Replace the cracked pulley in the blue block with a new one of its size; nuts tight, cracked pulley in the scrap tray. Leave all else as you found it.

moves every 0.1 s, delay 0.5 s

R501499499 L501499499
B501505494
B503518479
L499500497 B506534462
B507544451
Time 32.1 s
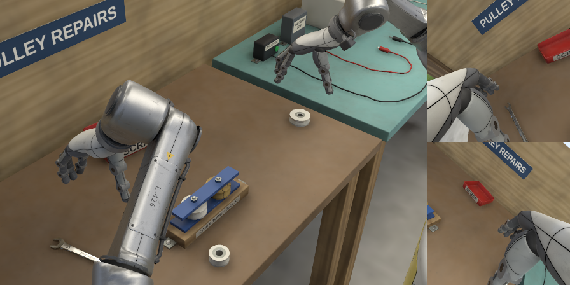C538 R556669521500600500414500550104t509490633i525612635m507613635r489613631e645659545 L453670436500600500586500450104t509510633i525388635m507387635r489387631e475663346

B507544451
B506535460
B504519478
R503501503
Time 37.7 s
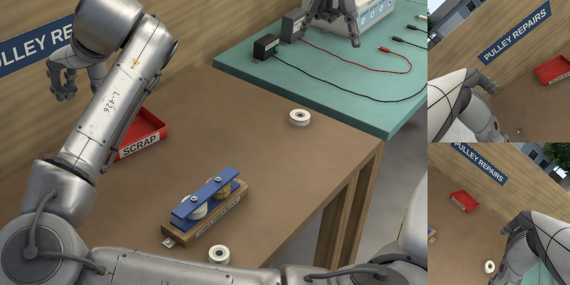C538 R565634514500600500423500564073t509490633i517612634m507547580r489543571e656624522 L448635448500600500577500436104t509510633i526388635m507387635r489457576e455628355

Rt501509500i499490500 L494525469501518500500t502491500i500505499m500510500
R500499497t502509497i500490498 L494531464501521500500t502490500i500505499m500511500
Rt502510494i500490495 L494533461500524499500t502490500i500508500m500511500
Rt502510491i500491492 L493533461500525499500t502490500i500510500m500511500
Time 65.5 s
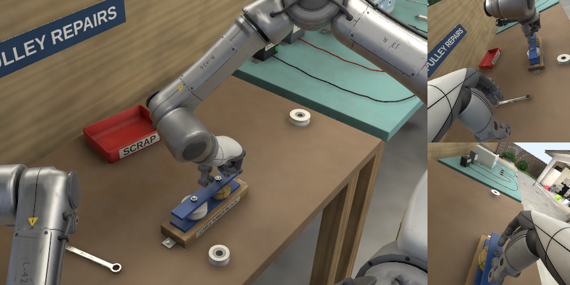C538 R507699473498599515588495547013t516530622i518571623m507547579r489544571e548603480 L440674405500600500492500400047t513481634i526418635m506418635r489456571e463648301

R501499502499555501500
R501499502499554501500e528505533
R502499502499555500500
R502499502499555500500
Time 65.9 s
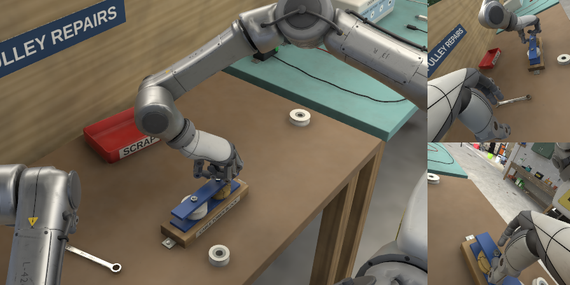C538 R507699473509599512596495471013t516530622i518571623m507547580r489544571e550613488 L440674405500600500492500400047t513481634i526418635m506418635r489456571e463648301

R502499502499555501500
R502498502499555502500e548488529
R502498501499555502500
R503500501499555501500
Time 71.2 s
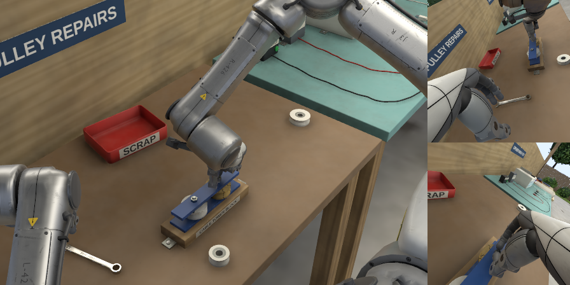C538 R507700473488599508521494598000t518540622i519563623m507548568r489547560e555589480 L440674405500600500492500400047t513481634i526418635m506418635r489456571e463648301

R502500501500475500500t500501500i500501500
R501499500500502500500t500499500
R501499500500532500500e476504481
R500498499500551500500t500497500i500502500m500500501r500500501
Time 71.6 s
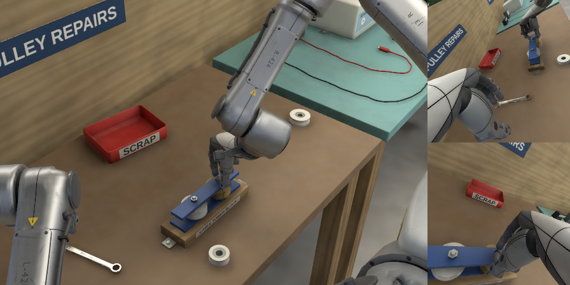C538 R507700473485599497447495584000t518539622i519562623m507548568r489547560e568582489 L440674405500600500492500400047t513481634i526418635m506418635r489456571e463648301

R500497498500557500500t499496500i499503500m500499502r500499502
R501498499500558500500t499493500i499507500m500499505r500498505
R502498499500558500500t499494500m500500506r500499506e469522479
R501498499500558499500m500500507r500499506
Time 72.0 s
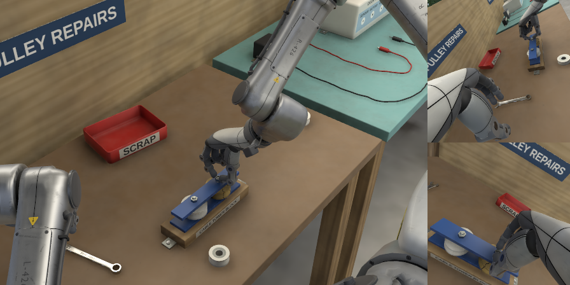C538 R507700473487599494430495572000t518539622i519563623m507548568r489547560e569582489 L440674405500600500492500400047t513481634i526418635m506418635r489456571e463648301

R500499499500558499500i500501501m500500506r500499505
R500500499500558499500r500499504
R500500500500558500500m499500502r500499503
R500500500500558500500e490533507
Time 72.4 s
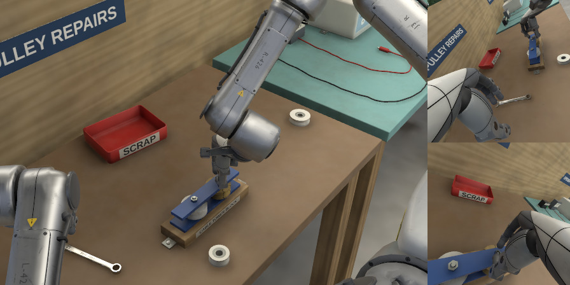C538 R507699473486599505504495600009t517533622i518568623m507547572r489545564e556588480 L440674405500600500492500400047t513481634i526418635m506418635r489456571e463648301

R501500500500558500500m500500501
R501499500499558500500
R501499501499557500500
R501499502499557500500e512522526
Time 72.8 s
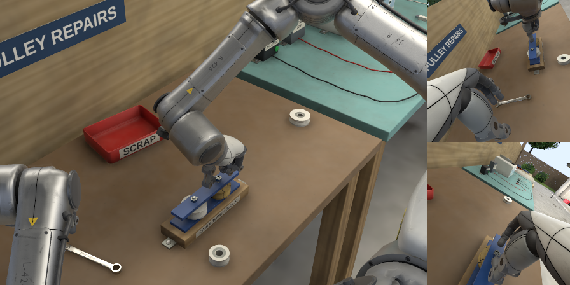C538 R507699473496599514576494564012t516531622i518571624m507547579r489544570e548600479 L440674405500600500492500400047t513481634i526418635m506418635r489456571e463648301

R501499502500558500500
R501499501500558501500
R501499501499557501500
R502499502498558501500e540498537
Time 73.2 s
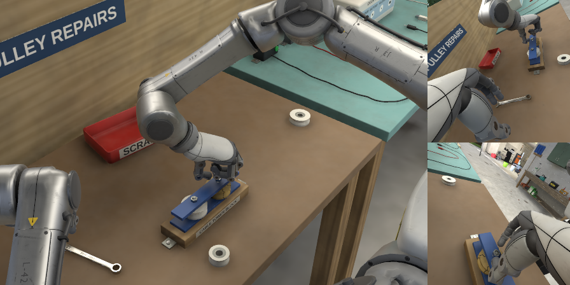C538 R507699473507599513599494487012t516531622i518571624m507547580r489543571e549612486 L440674405500600500492500400047t513481634i526418635m506418635r489456571e463648301

R502498502499558501500
R502498502499558501500
R502499501498558501500
R503500501498558501500
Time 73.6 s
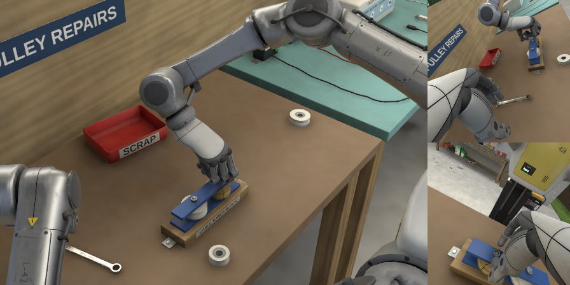C538 R507699473514599505558496418012t516531622i518571624m507547580r489543571e560615500 L440674405500600500492500400047t513481634i526418635m506418635r489456571e463648301

R503500501499558501500
R502500500499558501500
R502500500499558501500
R503500500499546501500
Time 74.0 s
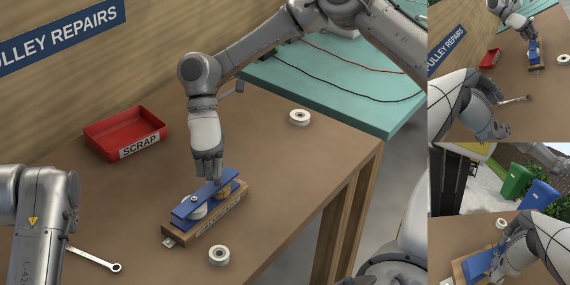C538 R507699474512599493479496402012t516531622i518571624m507547580r489543571e580610513 L440674405500600500492500400047t513481634i526418635m506418635r489456571e463648300

R502499501500524501500
hold
hold
hold
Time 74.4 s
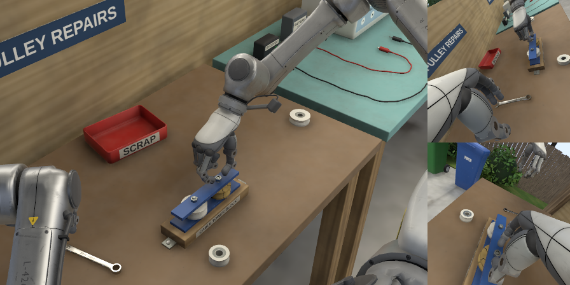C538 R507700473503599486414495450012t516531622i518571624m507547580r489543571e595601517 L440674405500600500492500400047t513481634i526418635m506418635r489456571e463648300

hold
Rt500502500i500498500
Rt501505500i501494500
Rt501505500
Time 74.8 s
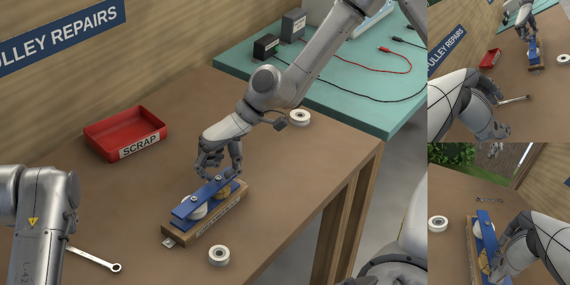C538 R507700473498599486402495479012t516531622i518571624m507547580r489543571e596599516 L440674405500600500492500400047t513481634i526418635m506418635r489456571e463648301

Rt501505500i500494500
Rt501505500i500494500
R502499499t501505500
Rt500502499i500497498
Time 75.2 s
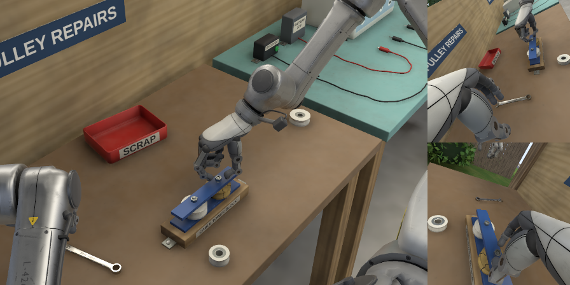C538 R507700473498599486402495479011t517532622i518570624m507547580r489543571e596599516 L440674405500600500492500400047t513481634i526418635m506418635r489456571e463648301

Rt500504498i501495497m500500498r500500498
R501500500500496500500t500504498m500500496r500500497
R501500500500477500500t500505499i501494498r500500497
R500500500500457500500t500506498i501494497m500500497r500500497
